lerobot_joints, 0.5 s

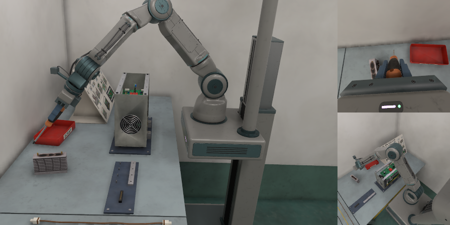R joints 0 36 28 100 -71 29 78, 677 188 182, 59 0 -81, 0 -100 0, 33. Torso joints 505. Base. Camera 320 1250 639, -6 -92 -38, -100 4 6
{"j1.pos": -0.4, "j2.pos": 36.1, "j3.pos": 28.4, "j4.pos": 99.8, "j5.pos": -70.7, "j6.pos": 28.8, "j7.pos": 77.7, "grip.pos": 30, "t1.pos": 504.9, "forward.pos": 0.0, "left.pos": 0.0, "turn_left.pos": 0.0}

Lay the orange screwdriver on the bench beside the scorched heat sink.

{"j1.pos": -4.2, "j2.pos": 40.4, "j3.pos": 23.8, "j4.pos": 98.5, "j5.pos": -76.7, "j6.pos": 26.3, "j7.pos": 84.4, "grip.pos": 21, "t1.pos": 504.9, "forward.pos": 0.1, "left.pos": 0.0, "turn_left.pos": 0.0}
